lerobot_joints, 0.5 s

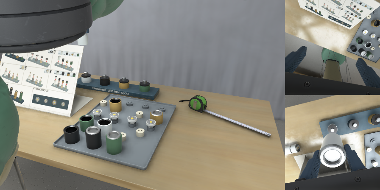R joints 95 6 -100 55 99 -84 58, 983 89 295, 0 -1 -100, -16 -99 1, 51. L joints 108 50 -89 122 -73 97 -106, 618 173 483, 0 0 -100, 0 -100 0, 110. Torso joints 816. Camera -150 -400 511, 89 14 -43, 16 -99 1
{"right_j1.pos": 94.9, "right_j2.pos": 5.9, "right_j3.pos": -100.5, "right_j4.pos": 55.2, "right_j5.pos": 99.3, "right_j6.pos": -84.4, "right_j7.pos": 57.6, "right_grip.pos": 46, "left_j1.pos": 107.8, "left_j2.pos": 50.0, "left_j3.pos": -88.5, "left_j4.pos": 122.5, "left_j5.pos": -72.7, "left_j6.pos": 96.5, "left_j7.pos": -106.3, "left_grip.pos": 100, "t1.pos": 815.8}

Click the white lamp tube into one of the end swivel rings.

{"right_j1.pos": 88.0, "right_j2.pos": 4.7, "right_j3.pos": -103.1, "right_j4.pos": 52.8, "right_j5.pos": 95.9, "right_j6.pos": -77.8, "right_j7.pos": 57.0, "right_grip.pos": 36, "left_j1.pos": 107.8, "left_j2.pos": 50.1, "left_j3.pos": -88.5, "left_j4.pos": 122.6, "left_j5.pos": -72.8, "left_j6.pos": 96.5, "left_j7.pos": -106.4, "left_grip.pos": 100, "t1.pos": 816.5}
